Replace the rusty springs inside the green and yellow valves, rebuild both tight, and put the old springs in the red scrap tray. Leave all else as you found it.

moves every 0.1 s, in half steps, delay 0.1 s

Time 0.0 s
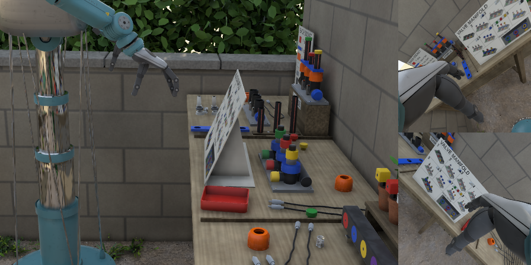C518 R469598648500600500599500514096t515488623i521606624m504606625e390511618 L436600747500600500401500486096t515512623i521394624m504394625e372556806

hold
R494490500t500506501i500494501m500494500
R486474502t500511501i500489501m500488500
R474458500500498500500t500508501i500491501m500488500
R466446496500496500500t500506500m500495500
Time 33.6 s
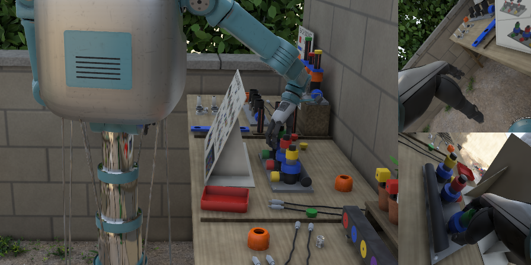C518 R573649691501600500422500437059t515510624i521585625m504584625e562570654 L459644708500600500488500401096t515512623i521394624m504394625e386601662

R498500501501612502500i500499500m501499500e515494424
R500500500502612499500t500501500i500498500
R500500500502612499500
R500500500502612501500t500504500i500497500m500497500
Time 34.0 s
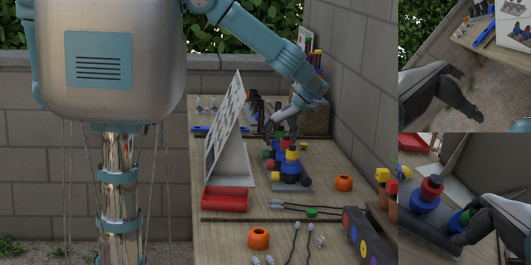C518 R573650691501600499401501515065t515506624i521587625m504586626e564569639 L459644708500600500488500401096t515512623i521394624m504394625e385601662

R500500500502612501500t500506500i500495500m500495500
R500498500502604499500i500495500m500495500
R498498501502564499500t500505500i500499500m500495500
R498498501502514499500t500501500i500499500m500499500
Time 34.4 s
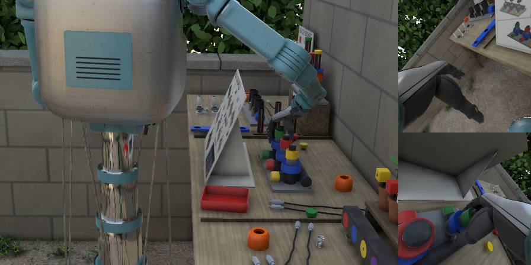C518 R573650691500600499443501582057t515511624i521584625m504582626e563566618 L459644708500600500488500401096t515512623i521394624m504394625e385601662

R501502502500458500500t501513499i499491500m500495499
R501502502500414500500t502531493i499479497m500489497
R500500500500392500500t504545485i499469493m500484496
R499500498500388500500t503543486
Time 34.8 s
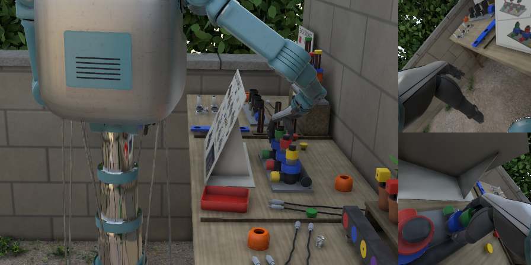C518 R573650691500600499433501575053t516514624i521582625m504581625e563567623 L459644708500600500488500401096t515512623i521394624m504394625e386601662

R498500499500386500500t503540487m501484496
R498500499498386501500t502534491i500475495m501486497
R499500498498388501500t502526494i500480497m501489498
R499498498500388500500t501519497i500486498m500492499
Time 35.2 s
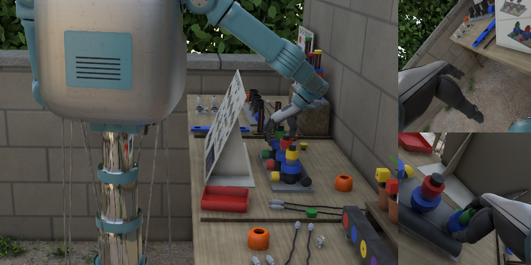C518 R573649691500600500400500491050t515515624i521581625m504580625e564570644 L459644708500600500488500401096t515512623i521394624m504394625e386601662

R499498498500388500500t502513498i499490499m500494499
R501500498499396498500t501509499i500493499m500496499
R501500498499436498500t501504500i500498500m500499500
R502500499500478500500t500501500i501500500m500501500
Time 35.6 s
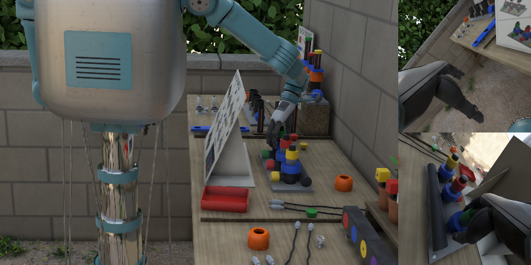C518 R572649691500600500438500421052t514514624i521581625m504580625e562570655 L459644708500600500488500401096t515512623i521394624m504394625e386601662

R502500499t501500500i500502500m500502500
Rt501500500i500502500m501502500
Rt501499500i500503500m501502500
Rt501494500i500505500m500505500
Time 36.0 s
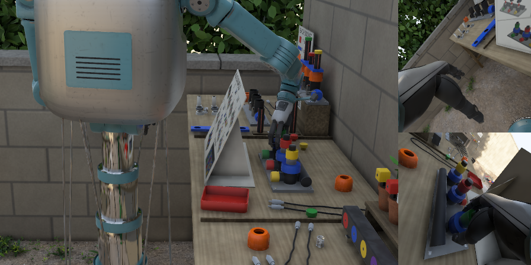C518 R573649691500600500446500416056t514512624i521583625m504582626e562570656 L459644708500600500488500401096t515512623i521394624m504394625e386601662

Rt501492500i500505500m500506500
Rt501495500i500502500m500503500
R500500500500510500500t501499500i500499500m500500499
R500500500500550500500t500502500i500498500m500499500
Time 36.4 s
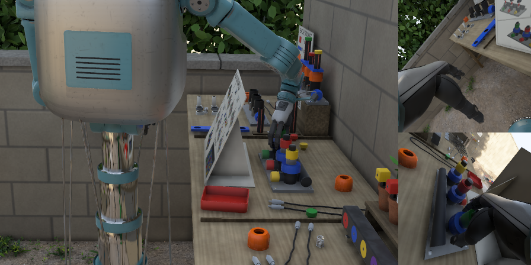C518 R573649691500600500446500416067t515505624i521588625m504587626e562570656 L459644708500600500488500401096t515512623i521394624m504394625e386601662

R498500501500590500500t500502500m500499500
R500500500500608500500
R502500499500612500500e513494441
R502500499500612500500
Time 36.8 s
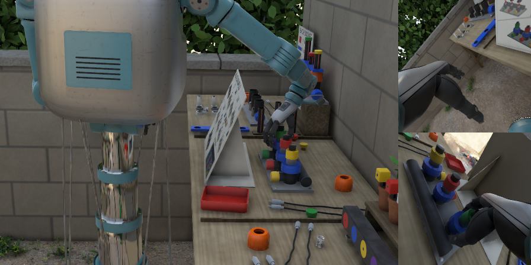C518 R572649691501600500410500457064t515507624i521586625m504586625e562570651 L459644708500600500488500401096t515512623i521394624m504394625e385601662

R500500500502612499500
R500500500502610499500
R500498500502610501500t500503500i500497500m500497500
R500500500502612501500t500505500i500495500m500495500e494480400
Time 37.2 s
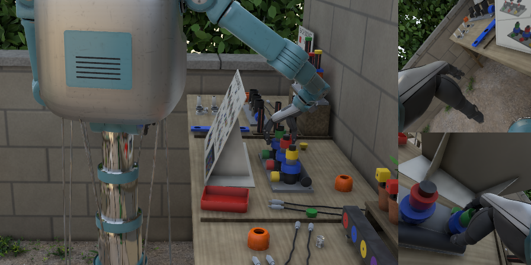C518 R573649691501600499407501537064t515507624i521586625m504586625e564568633 L459644708500600500488500401096t515512623i521394624m504394625e385601662

R499500498500600500500i500495500m500495500
R498498501502560499500t500505500i499500500m500495500
R498498501502510499500t500504500i500501500m500499500
R500502500500452500500t500505500i500496500m500498500
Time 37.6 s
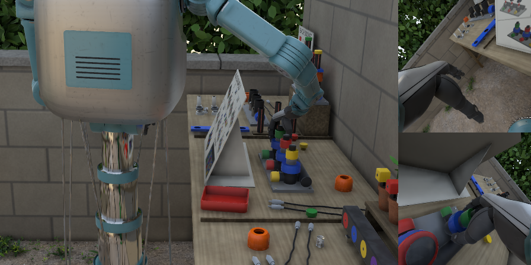C518 R573649691500600499451501587056t515512624i521583625m504582626e563564616 L459644708500600500488500401096t515512623i521394624m504394625e385601662

R500502500500410500500t502524496i500483498m500492498
R499500502500390500500t503539488i499472494m501485496
R500500500500388500500t504545484i499469492m501483495
R499498498500388500500t503543486i499469493m501483496
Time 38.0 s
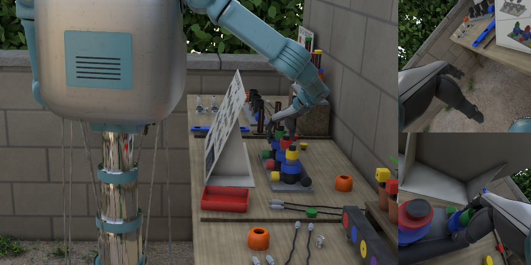C518 R573649691500600500413500549051t516515624i521581625m504580625e565567629 L459644708500600500488500401096t515512623i521394624m504394625e386601662

R499498498500388500500t503537489i499473495m500485497
R499498498498388501500t502530493i499478497m500488498
R499498498498388499500t502522496i499484498m500491499
R499498498499388498500t502515498i500488499m501493499
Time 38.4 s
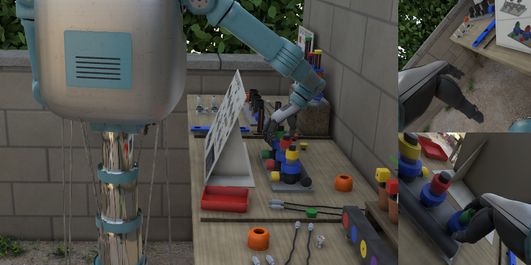C518 R573649691500600500405500469050t514515624i521581625m503580625e563569649 L459644708500600500488500401096t515512623i521394624m504394625e386601662

R499498498500398500500t501509499i500493499m501496499
R501500498500440500500t500503500i500498500m500499500
R502500499500480500500t500501500i500501500m500501500
Rt501500500i500502500m500502500
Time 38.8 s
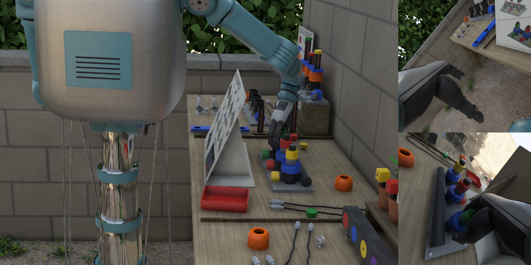C518 R572649691500600500445500416053t514513625i521581625m504580626e562569656 L459644708500600500488500401096t515512623i521394624m504394625e386601662

R502500499500514500500t501500500i500502500m500502500
R500500500500552500500t501499500i500503500m500502500
R498500501500590500500t501494499i500506500m500506499
R498500501500608500500t501492499m500506499
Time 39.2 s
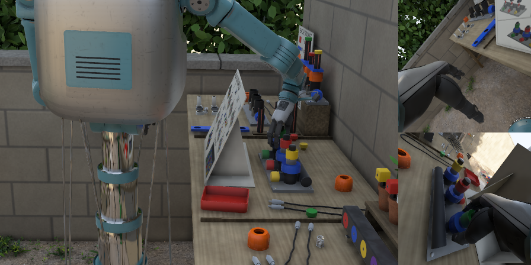C518 R573649691501600500434500425057t514512625i521584626m503583626e562569655 L459644708500600500488500401096t515512623i521394624m504394625e386601662

R500500500502612499500t501495500i500502500m501504500
R502500499502612499500t500499500i500498500m501500500e516490421
R502500499502612501500t500502500i500497500m501498500
R500500500502612501500t500502500m500498500
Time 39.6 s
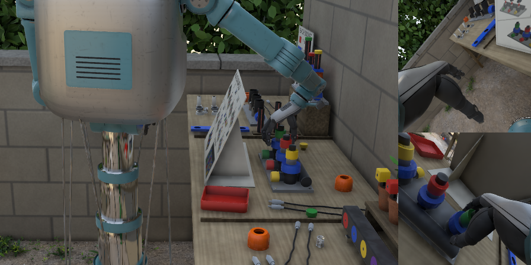C518 R573649691501600500401501486068t515505624i521588626m504588625e564569643 L459644708500600500488500401096t515512623i521394624m504394625e385601662

R498500501500610500500t500504500i500498500m500497500
R500498500500610500500t500506500i500496500m500495500
R500498500502602499500i500496500m500495500
R500498500504562499500t500505500i500495500m500495500e494484448
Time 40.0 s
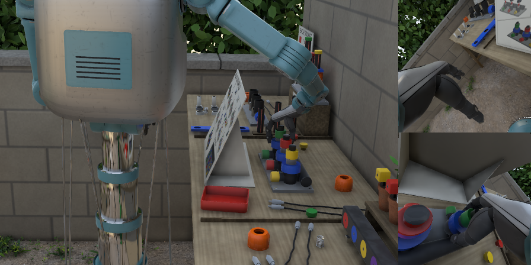C518 R573649691500600498430501571060t515509624i521585626m504584625e564566622 L459644708500600500488500401096t515512623i521394624m504394625e385600662

R500500500502510499500t500501500i500499500m499500500
R501502502500452500500t501515499i500491499m500496499
R500502500500410500500t502533493i499479497m500490498
R498500501501390502500t504546485i499469493m501484496
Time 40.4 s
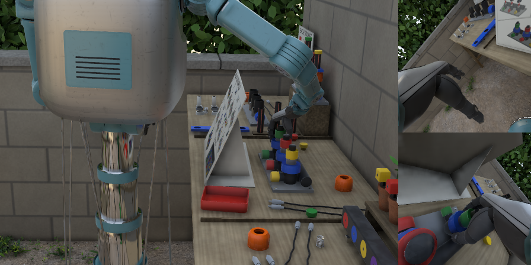C518 R573649691501600499439501579054t515514624i521583625m504582625e564565619 L459644708500600500488500401096t515512623i521394624m504394625e385601662

R498498501500386500500t504543485
R498498499500388500500t504541486m501484496
R498498499498388501500t503535490i500475495m501487497
R498498499498388501500t502527494i500480497m501489498
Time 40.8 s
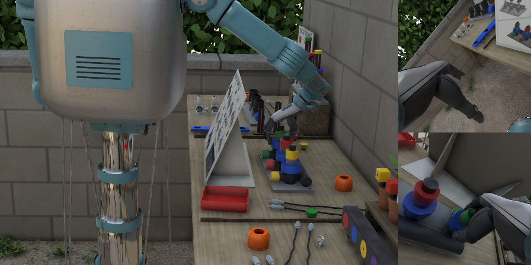C518 R573649691500600501400500510050t515516624i521582625m504580625e565568640 L459644708500600500488500401096t515512623i521394624m504394625e386601662

R499498498498388501500t502520496i500485498m500492499
R499500496500388500500t502514498i499489499m500494499
R501498496500398500500t501509499i499494500m500496500
R501498498499440498500t500503500i500498500m501499500
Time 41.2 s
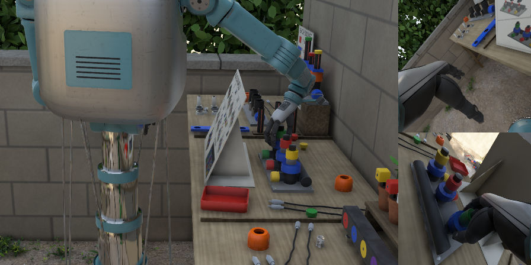C518 R572649691500600501426500433051t514515624i521582625m503580625e562569654 L459644709500600500488500401096t515512623i521394624m504394625e386601662

R501500498499480498500t500501500i501501500m501501500
R501500498500498500500t501500500i501502500m500502500
Rt501500500i501502500m500502500
Rt501499500i500503500m500503500
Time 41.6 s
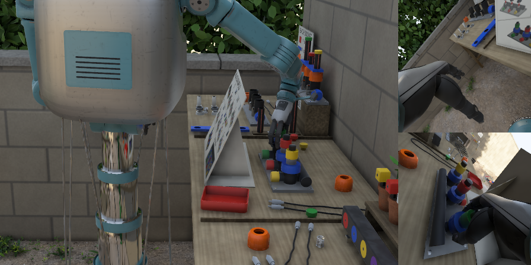C518 R573649691500600500447500415055t513512624i521583625m504582625e562569656 L459644708500600500488500401096t515512623i521394624m504394625e386601662

Rt501494500i500506500m500506500
Rt502492500
R501500502500514500500t502495500i500502500m500502500
R501500502500556500500t501499500i499498500m500499500
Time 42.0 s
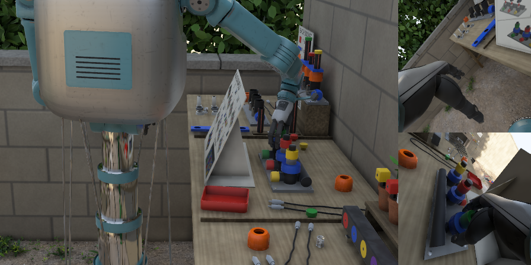C518 R573649690500600500446500416065t514507625i522588626m504587625e562569656 L459644708500600500488500401096t515512623i521394624m504394625e386601662

R498500501500594500500t500502500
R499502498500608500500
R502500499500610500500i500499500e514492438
R502500499500612500500t500501500
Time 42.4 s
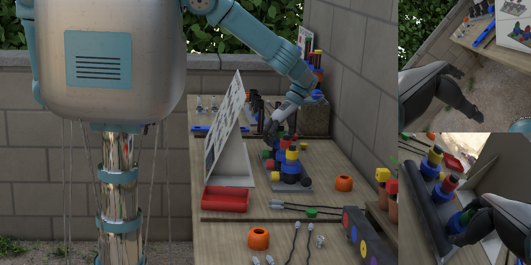C518 R572649691500600500409500459065t515507624i521587626m504586625e563570651 L459644708500600500488500401096t515512623i521394624m504394625e385601662

R500500500502612499500
R500500500502610499500
R500498500502610499500t500503500i500497500m500496500
R498498501502612499500t500505500i500496500m500495500
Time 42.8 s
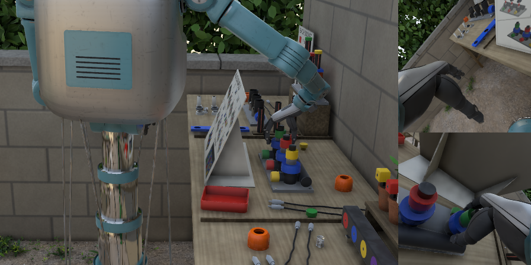C518 R573649691501600499408501539064t515507624i521586626m504586625e565567632 L459644708500600500488500401096t515512623i521394624m504394625e385601662

R498498501502598501500i500496500m500495500e493476419
R500500500502554501500t500504500i500501500m500495500
R500500500502504499500t500504500
R500502500500448500500t500511499i500492499m500496499
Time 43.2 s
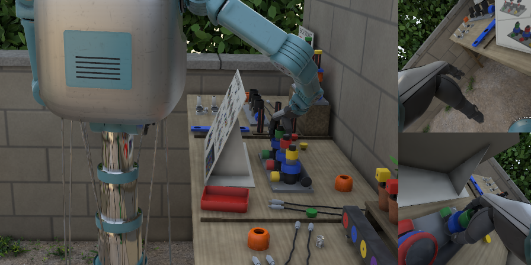C518 R573649691500600500449500586056t515511624i521583626m504582626e564563616 L459644708500600500488500401096t515512623i521394624m504394625e385601662

R498502499500406500500t502529494i499479497m500490497
R498498501500390500500t503543486i499469493m501484495
R498498499498388501500
R499498498498388501500t503540487i500472494m501484496
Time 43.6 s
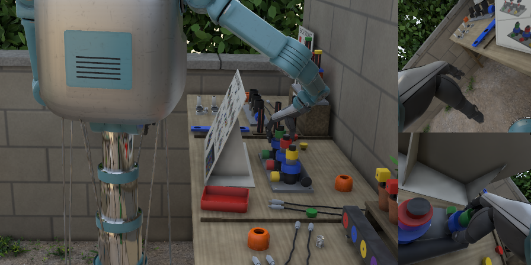C518 R573649691500600500412500547050t515515624i521581625m503580625e565566629 L459644708500600500488500401096t515512623i521394624m504394625e386601662

R499496498500388500500t503533491i500476496m501487498
R499496498500388500500t503526494i500481497m501489498
R499496498500388500500t502518497i499487499m501492499
R501496498499388498500t502513498i499490499m501494499
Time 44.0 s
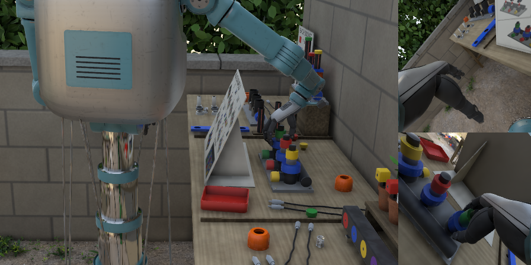C518 R573649691500600501406500467050t514515624i521581625m503580625e564569649 L459644709500600500488500401096t515512623i521394624m504394625e386601662

R501494498499402498500t502509499i499493499m501495499
R501492498500444500500t502507499i500495499m501496499
R503492497500482500500t502507500i500496500
R504492499t502512499i500494500m501495499
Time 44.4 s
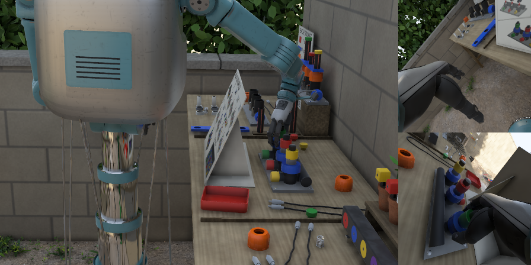C518 R572648691500600500444500417052t514513624i521581625m504580625e562569655 L459644708500600500488500401096t515512623i521394624m504394625e385601662

Rt502519497i500490499m501493498
Rt503527495i500484498m501490498
Rt503527495
Rt502518498i500489499m500493499
Rt500504500i500498500m500499500
Rt500499500i500501500m500501500
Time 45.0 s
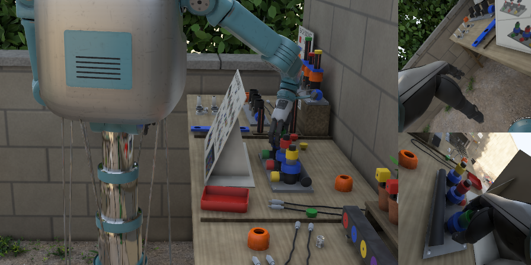C518 R572648691500600500447500415052t515513625i521581625m504580626e562569655 L459644708500600500488500401096t515512623i521394624m504394625e385601662

R502496499500504500500t500498500i500502500m500502500
R502496499500518500500t501498500i500502500m500502500
R500500500502556499500t501498500i500503500m500502500
R498504501502592499500t501496500i500504500m500504500
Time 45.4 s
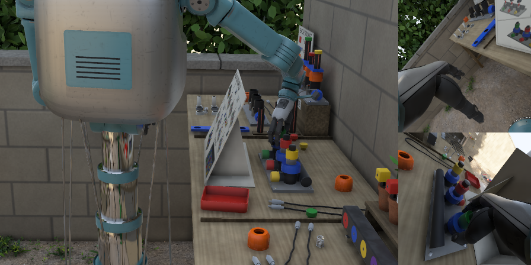C518 R573647691500600500439500421057t514511625i521583626m504582626e562568655 L459644708500600500488500401096t515512623i521394624m504394625e386601662

R498504501500610500500i500502500
R500504500500612500500t500498500e515494440
R500504500500612500500
R500502500502612499500t500503500i500497500m501495500
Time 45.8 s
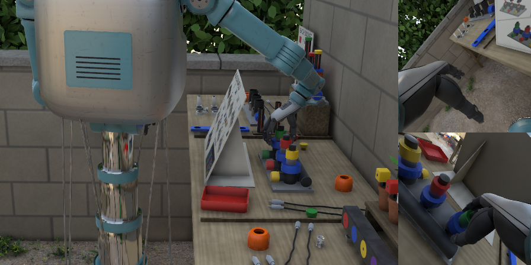C518 R573648691501600499401501489063t515508625i521586626m504586626e564568647 L459644708500600500488500401096t515512623i521394624m504394625e385601662

R500502500502612499500t500504500i500496500
R500500500502598501500i500495500m500495500
R500500500502556501500t500504500i500495500m500500499
R501500502502504499500i500501500
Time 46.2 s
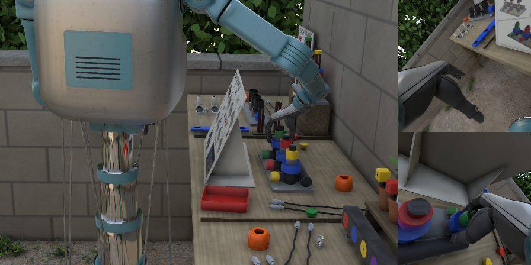C518 R572648690500600499419500559057t515511625i521583626m504582626e566565627 L459644708500600500488500401096t515512623i521394624m504394625e385601662

R502500501502448499500t500504500
R501500502500408500500t500511499i500492499m500495499
R498498501500390500500t502528494i499479497m500489498
R500498500500386500500t504543486i499469493m500482496
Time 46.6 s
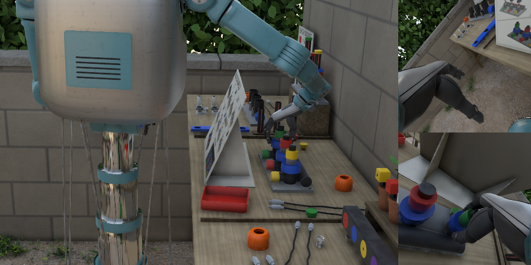C518 R573648691500600500402500519053t515514625i521582625m504582625e565567634 L459644708500600500488500401096t515512623i521394624m504394625e386601662

R500498500500386500500t504544485i499470493
R498498501498386499500t504542486i499470493m501483496
R500498500498386499500t503535490i499474495m501485497
R500498500500400500500t502528493i499479496m501488498
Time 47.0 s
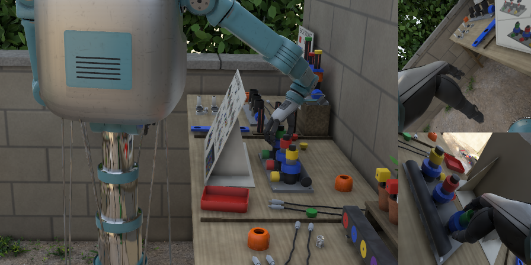C518 R573648691500600500420500440050t515516625i522581625m504581625e563569652 L459644708500600500488500401096t515512623i521394624m504394625e386601662

R500496500500444500500t501520496i499485498m501491499
R499494498499482498500t501514498i499489499m501493499
Rt500510499i499492500m501495500
Rt500508500i499495500m500496500
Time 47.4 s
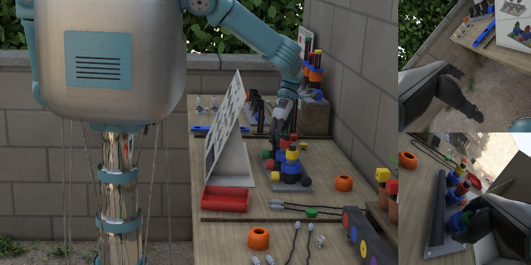C518 R573647691500600500447500415052t515513624i522581625m504580625e563568655 L459644708500600500488500401096t515512623i521394624m504394625e386601662

Rt500507500
Rt501512499i499493499m500496499
Rt502520497i499489499m501493499
Rt503530494i499483497m501490498
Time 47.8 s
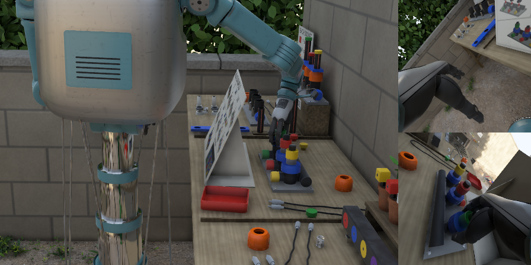C518 R573647691501600500447500415053t515512625i521580626m504580626e563568655 L459644708500600500488500401096t515512623i521394624m504394625e386601662

Rt503532493i499481497e494510500
Rt502527494i499483497
R500488500t501523496i499485498m500491498e494510491
R500474500t501520497i499487498m500492498e501502487
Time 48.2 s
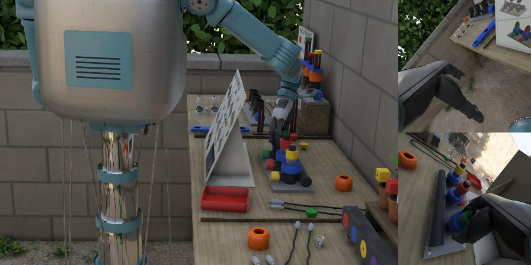C518 R573647691500600500447500415051t515514625i522580626m504580626e562569655 L459644708500600500488500401096t515512623i521394624m504394625e385601662

R500464500t501517497i499489498m501493498
R500460500t501514498i499491499m501495499
R499454498t501512498i499492499
R499452496500504500500t501516498i499491499
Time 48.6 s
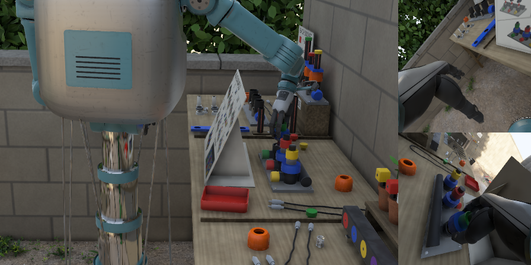C518 R573640691501600500447501416052t515513624i521580625m504580625e563568652 L459644708500600500488500401096t515512623i521394624m504394625e385600662

R494454487501516502500t501522497i499487499m501493499
R489460474501528502500t502525496i499485498m501492498
R487458460500540500500m501491498
R486454448498548501500t501523496
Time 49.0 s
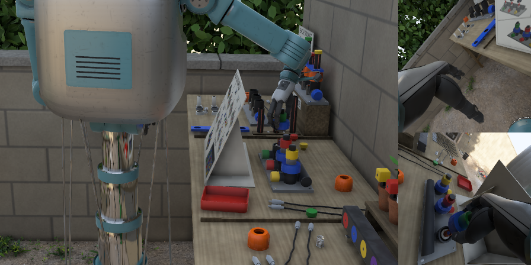C518 R571630687501600501435501424052t515514624i521580626m504580625e567563645 L459644708500600500488500401096t515512623i521394624m504394625e385600662

R488458441499546502500t501521496i499486498m500492498
R492466438501538502500e513452420
R494474433501534502500t501519497i499488498e498472416
R500480423501530502500e479496406
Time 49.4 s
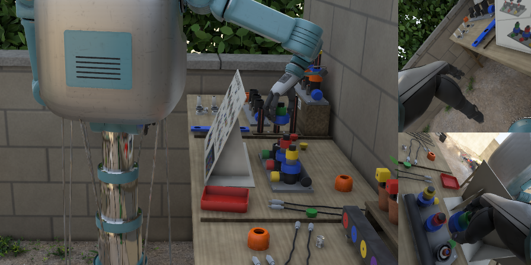C518 R569621674500600500415501448052t515513624i521580626m504580625e572553628 L459644708500600500488500401096t515512623i521394624m504394625e385601662

R506482414500530500500m501493499e466510404
R511488404498532501500e455512402
R514492399498534501500
R518500400498532499500e443514418
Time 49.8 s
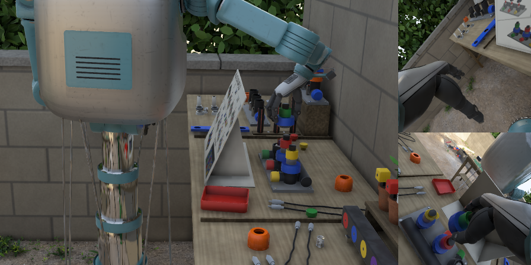C518 R570618655500600501405500470052t515513624i521580625m504580625e565553608 L459644708500600500488500401096t515512623i521394624m504394625e385601662

R521508401498532499500e442514431
R523518403500532500500
R524528404500532500500
R524546413498532501500
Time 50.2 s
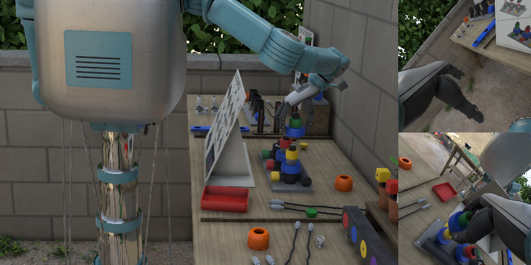C518 R575621634500600501400500494052t515513624i521580625m504580625e553556592 L459644708500600500488500401096t515512623i521394624m504394625e385600662

R521562424498532499500
R515580442499530498500
R509592456500528500500
R504592470500524500500
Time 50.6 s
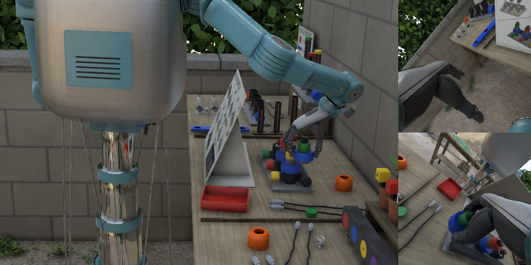C518 R579636619500600500401500517052t515513624i521580625m504580625e547560589 L459644708500600500488500401096t515512623i521394624m504394625e385600662

R502586479499520498500
R503564487498514499500
R500538494498508499500
R501516498499504498500
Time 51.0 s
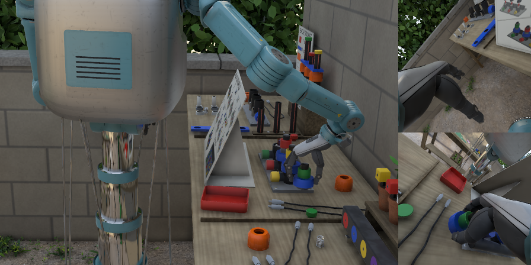C518 R579652614500600500405500530052t515513624i521580625m504580625e546568595 L459644708500600500488500401096t515512623i521394624m504394625e385600662

R499506498t500518497m501493498
hold
hold
Rt501521497
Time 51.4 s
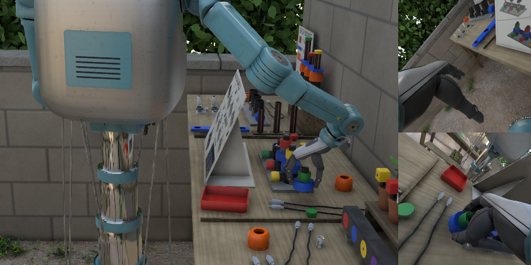C518 R579654614500600500405500531052t515513624i521580625m504580625e546569596 L459644708500600500488500401096t515512623i521394624m504394625e385600662

Rt501523496i499487498m501492498
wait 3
R502498499t502522497
hold
hold
